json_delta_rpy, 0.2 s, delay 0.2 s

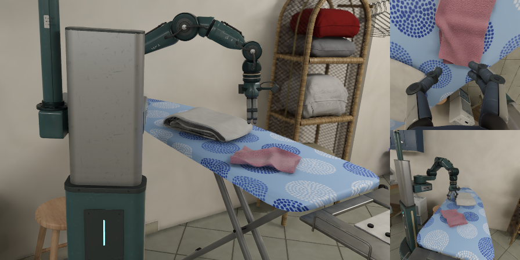R 131 -458 1045, -4 -9 -100, -99 17 2, 45, tips 0 -30 122, 10 29 123, -10 30 123. Camera -1167 -163 1385, 95 -8 -29, -6 -100 6

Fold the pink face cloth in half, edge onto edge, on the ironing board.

{"arm": {"position": {"x": -3.5, "y": 1.0, "z": -1.2}, "rotation": {"roll": -6.9, "pitch": 1.0, "yaw": -1.5}}}
